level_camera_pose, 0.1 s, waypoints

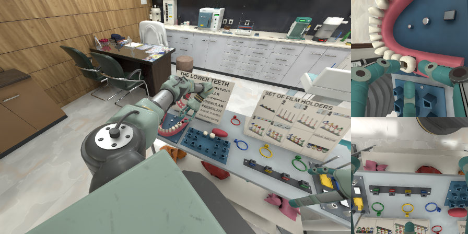R 403 391 58, 0 100 0, -58 0 81, 142, tips 0 -82 147, 71 41 147, -71 41 147. L 48 572 538, -59 73 -34, 5 46 89, 31, tips 0 22 147, 20 -12 147, -21 -12 147. Base. Head 54 46. Camera 646, 0 72 69, 100 0 0
R601598265500600500442500581142t500500500i500500500m500500500 L512643385441573466505546589031t500500500i500500500m500500500 B500500500 E500500

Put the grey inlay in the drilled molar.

R600598265500600500442500582142 L508644389456586474548547574023t500497500i497502500m504503500
